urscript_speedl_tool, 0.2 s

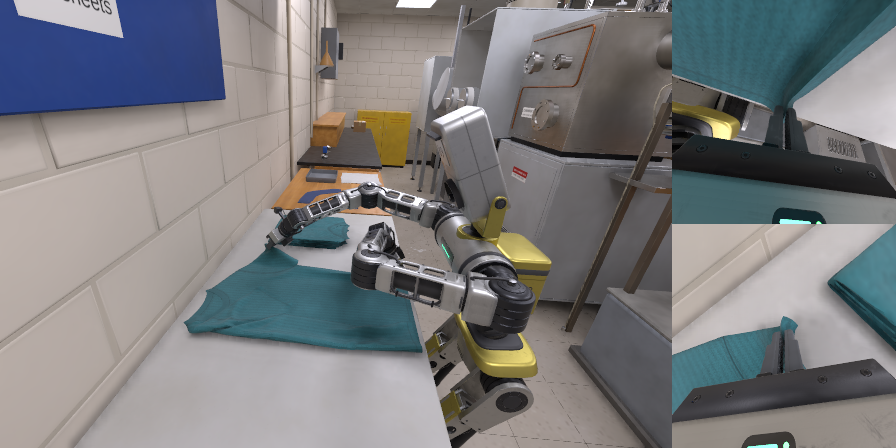R -240 581 1078, -57 73 37, 54 0 84, 5. L 255 616 936, 46 88 10, -16 -2 99, 5. Base. Camera 1501, 2 41 91, 100 -4 0

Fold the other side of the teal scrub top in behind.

speedl(in_tool([0.035, -0.046, -0.071, 0.14, 0.00, -0.14]), a=5) # right
rq_move(239) # right
speedl(in_tool([-0.015, -0.013, -0.023, 0.00, 0.00, 0.06]), a=5) # left
rq_move(239) # left
set_base([0.000, 0.000, 0.00])
